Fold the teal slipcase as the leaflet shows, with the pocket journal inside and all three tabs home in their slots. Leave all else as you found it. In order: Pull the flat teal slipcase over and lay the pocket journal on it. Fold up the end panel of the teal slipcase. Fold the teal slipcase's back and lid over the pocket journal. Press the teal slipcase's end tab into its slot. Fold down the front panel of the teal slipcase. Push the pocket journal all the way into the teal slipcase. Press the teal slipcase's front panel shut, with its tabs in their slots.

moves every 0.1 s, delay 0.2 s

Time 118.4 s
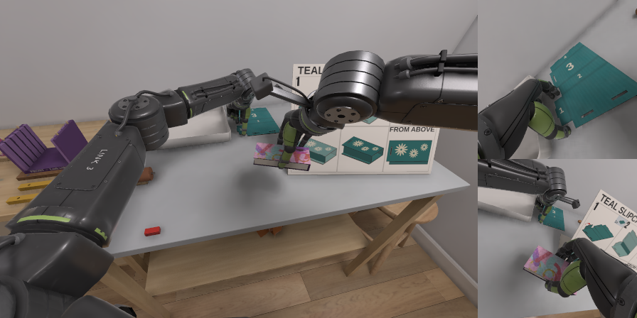C541 R526568332483599503516500599051t516513624i521579625m504579625r487578622l473578609e596514266 L503596406497600499518500402071t515496624i524410625m506410625r490460566l478461560e453548329 E521541

L500499499
hold
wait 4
Lt500494500i500504500m500505500
Lt500486500i500512500m500512500
L500500499m500512500
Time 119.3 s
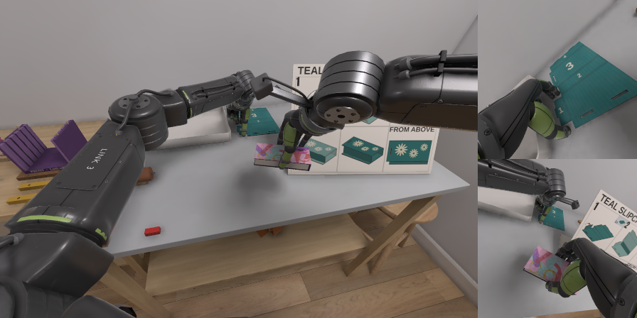C541 R526568332483599503516500599051t514512624i521579625m504579625r487579622l472579609e596514266 L503597407497600500518500402071t515496624i524410625m506410625r490460566l478461560e453547329 E521541

Lt500488500i500512500m500512500
Rt501545486i500476495l500497500 L500500498t500490500i500512500m500501500
Lt500497500i500502500m500503500r500500499l501500499
Lt501494499i499502499m500504499r500500497l501500498
Lt501493499m500505499l501500497
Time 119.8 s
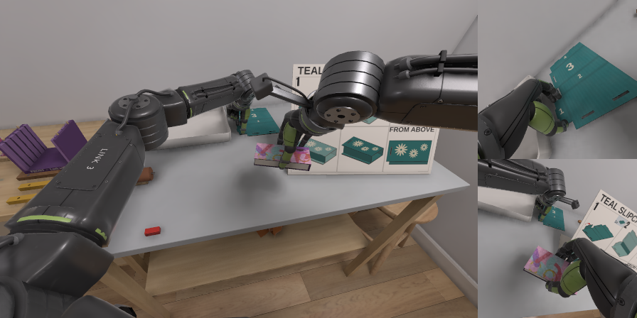C541 R526568332483599503516500599051t515512624i521579625m504579625r487579622l472578609e596514266 L503596407497600500518500402045t515482625i524424626m506421626r490460566l478461560e453547329 E521541

Lt501492499i499502500r500500497
Rt501544486l500496500 Lt501491499i500503500m500506499r500500497l500500497
Lt501489499r500500497
L500500499t501488498i500504499m500507498r500500497l500500498
L500494499t501487497m500508498l500499498
L500485498t501486497i499505499r500499498
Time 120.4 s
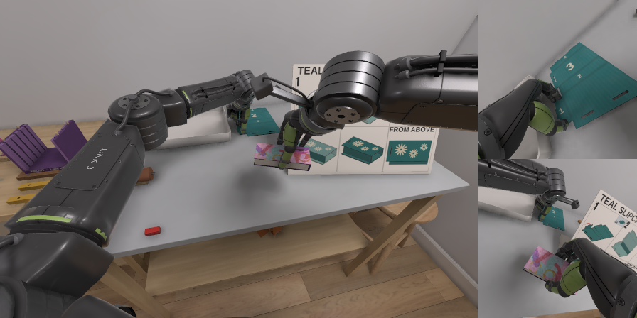C541 R526568332483599503516500599051t515512624i521579625m504579625r487579622l472578609e596514266 L503596407497600500518500402045t515482625i524423625m506421625r490460561l479461555e453547329 E521541

L499474498t501485497i499506499m500509498r500499498l500499498
L496467497500500499500t502483497r500499498
L491465492501501498500
L486468485501502498500i499507499m500510497r500499498l500499498
L479479475500503499500
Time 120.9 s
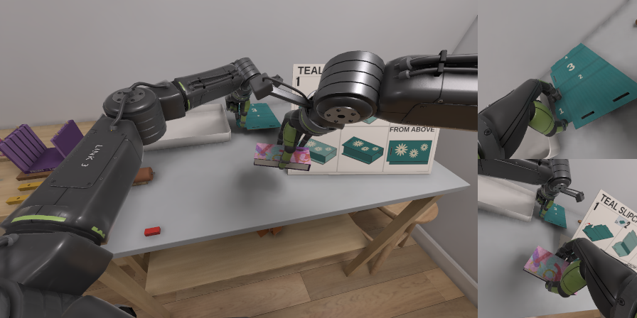C541 R526568332483599503516500599051t515512624i521579625m504579625r487579622l472578609e596514266 L502587406498600499518500402045t514482624i523424625m506421625r490459558l478459553e452543328 E521541

L475490466499505499500
L473497462499506500500t502482496r499499499
L474498460500507500500
L477499458500507500500e456500484
L480500456499508500500
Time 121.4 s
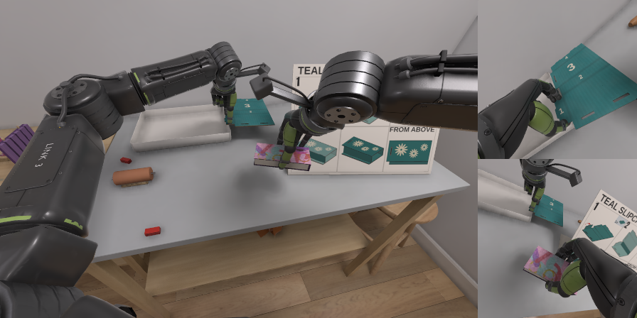C541 R526568332483599503516500599051t515512624i521579625m504579625r487579622l472578609e596514266 L489578390500600500510500400045t514482624i523424625m507421625r490458556l478458551e425540323 E521541

L484501455499509500500
L487503455499510500500
L490503455499511500500
L492503456499511500500
L494502464499509500500
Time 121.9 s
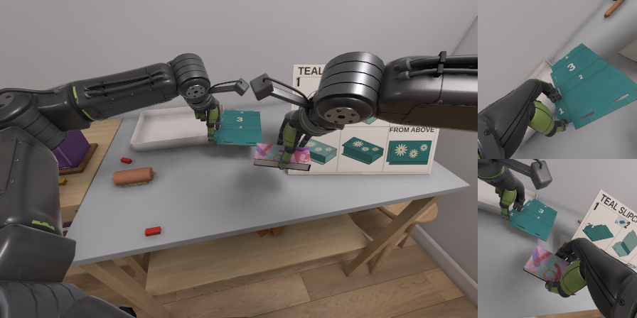C541 R526568332483599503516500599051t515512624i521579625m504579625r487579622l472578609e597514266 L481579369500600501495501400045t514482624i523424625m507421625r489458556l478458551e409542315 E521541

L496502475499506501500e488500490
L499501487
hold
hold
hold
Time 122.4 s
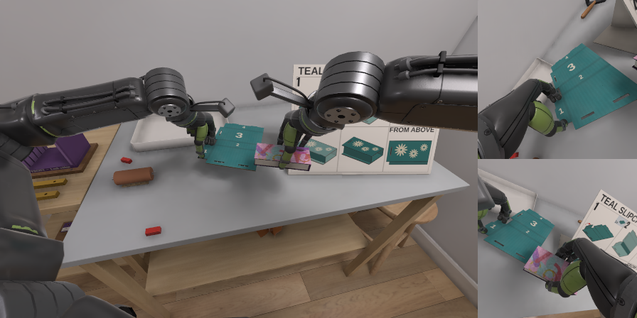C541 R526568332483599503516500599051t515512624i521579625m504579625r487579622l472578609e597514267 L478581353499600500482500402045t514482624i523424625m507421625r489458556l478458551e400543309 E521541

Rt501543487i500477495m501488497 B499499501
B493493510
B484482527
B474471544
L502495494 B467464555
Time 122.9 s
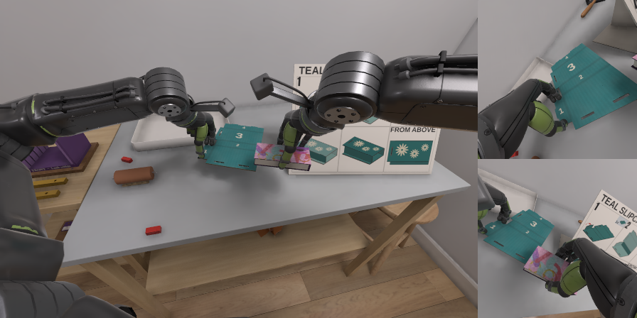C542 R526569332483599502516501599051t515512624i521579625m504579625r487579622l472578609e598514265 L478581352500600499482499402045t514482624i523424625m507421625r489458556l478458551e400543304 E521541

B465462557
Rt501544486 B470466550
L500502503 B478476537
B489488519
hold
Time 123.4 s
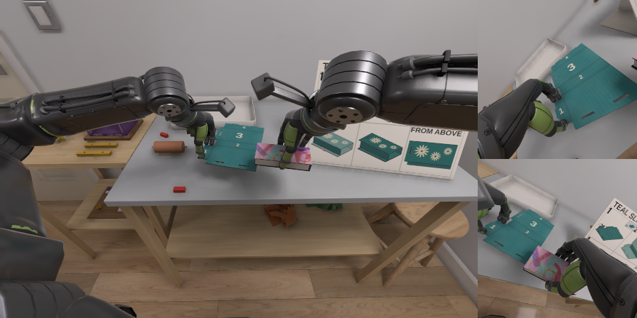C541 R526568333483599504516499599051t516512624i521579625m504579625r487579622l472578609e596515268 L478580353499600501482500402045t514482624i523424625m507421625r489458556l478458551e399543308 E521541

hold
hold
hold
hold
hold
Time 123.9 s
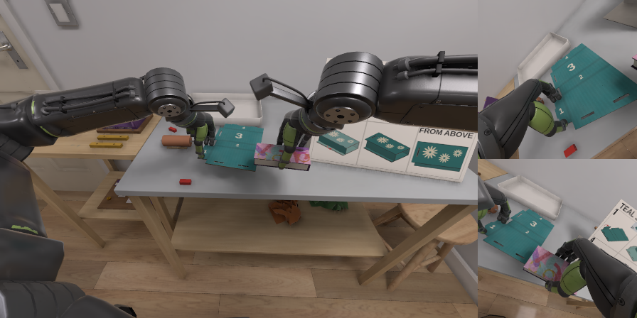C541 R526568332483599502516500599051t516512624i521579625m504579625r487579622l472578609e597514266 L477581353500600499482499402045t514482624i523424625m507421625r489458556l478458551e400543308 E521541

hold
hold
L504511499
Ri499476495l501496500 L507522499
L506527499
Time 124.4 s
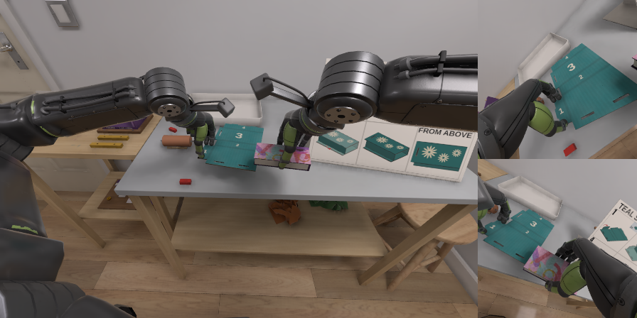C541 R526568332483599503516500599051t516512624i521579625m504579625r487579622l472578609e597514267 L477581353499600500482500402045t514482624i523424625m507421625r489458556l478458551e400543309 E521541

L504526499500501499500
L502522499
L500516499
L500508498
hold
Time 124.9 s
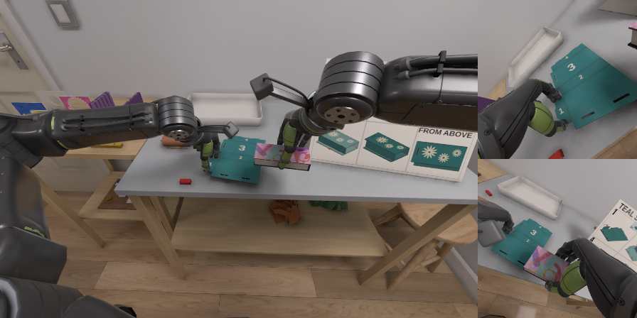C541 R526568332483599503516500599051t516512624i521579625m504579625r487579622l473578609e597514267 L480594353500600500481500402045t514482624i523424625m507421625r489458556l478458551e400548310 E521541

L501499499
hold
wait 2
R499499499 Lt502485497i500505499m499508498
R497500500 Lt502496500i500498501m500501500r501502502l501501503
R496501501 Lt501509501i500490501m500493500r501502507l501502507
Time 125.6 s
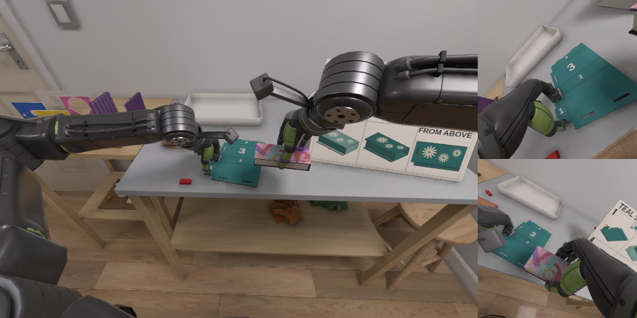C541 R526568332483599503516500599051t516512624i521579625m504579625r487579622l473578609e596514267 L480596353500600500481500402045t514482624i523424625m507421625r489458556l478458551e400549310 E521541

R496502501 L500497499t501514500i500487500m500490500r500501506l500502505
R495503502 L500487499t500515500i500488500m500490500r500500504l500501503
R494503502 L501477499501501500500t500508500i500495500r500500502l500500502
R493503502500501500500 L501477499501508500500i500499500m500498500r500500502
R493504502 L501482500501515499500r500500502
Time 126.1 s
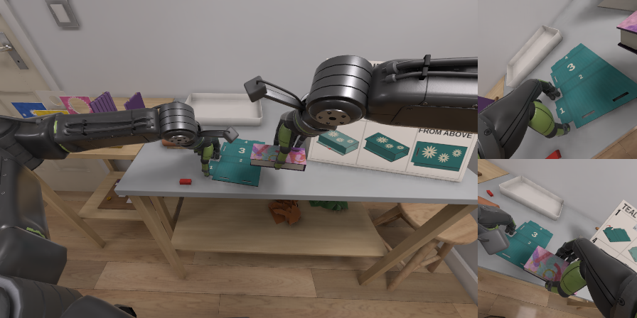C541 R524570333483599503516500599051t516512624i521579625m504579625r487579622l473578609e595515268 L480594353500600500481500402066t515493625i523412625m506412625r490459562l478461557e400548310 E521541

R492504503 L500489500500522499500r500500502l501500501e487497488
R491505504 L500494500501526499500r500500502
R491505504 L500495500501528498500
R491505503 L501496500501528498500l500500501
R491504503501501501500 L501496500501528498500
